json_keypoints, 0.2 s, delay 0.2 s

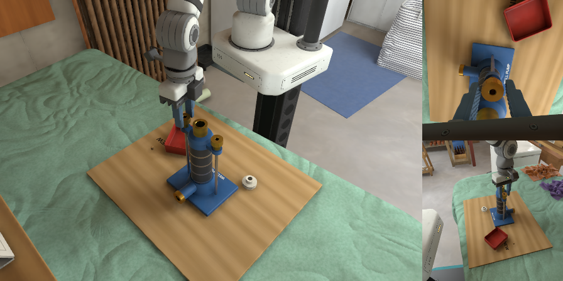R 508 234 1033, 0 0 -100, -93 -36 0, 35. Camera 814 734 1538, -43 -56 -71, -79 61 0
{"arm": {"points": [508.4, 233.8, 1152.6, 534.1, 244.1, 1032.6, 482.6, 224.1, 1032.6]}}

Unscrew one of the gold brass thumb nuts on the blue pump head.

{"arm": {"points": [508.2, 234.0, 1153.3, 532.9, 221.6, 1033.3, 483.8, 246.8, 1033.3]}}
